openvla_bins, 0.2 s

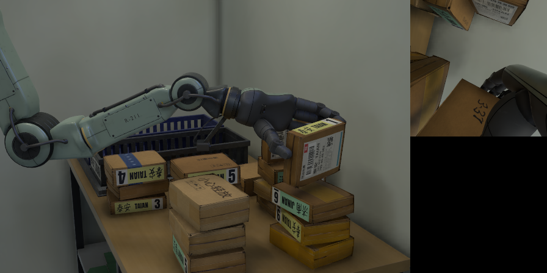R 207 15 1058, 66 49 -57, 72 -20 67, 115, tips 21 -24 141, 27 129 145, 5 126 149, -16 126 145. Base. Camera 521, -1 -96 -27

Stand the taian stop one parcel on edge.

128 128 128 128 105 124 255 128 128 128 128 128 128 128 128 128 128 128 128 128 128 128
